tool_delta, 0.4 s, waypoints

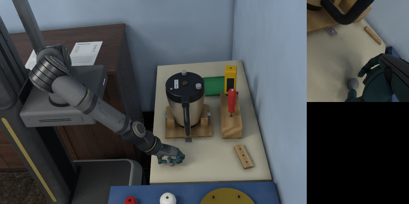R -55 944 704, 0 100 0, 100 0 -4, 18, tips 14 18 90, 14 61 92, 6 36 62. Base. Camera 952, -9 67 74, 99 13 0

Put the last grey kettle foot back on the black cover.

R500500509500500500501t500500500i500500500m500500500 B500500500
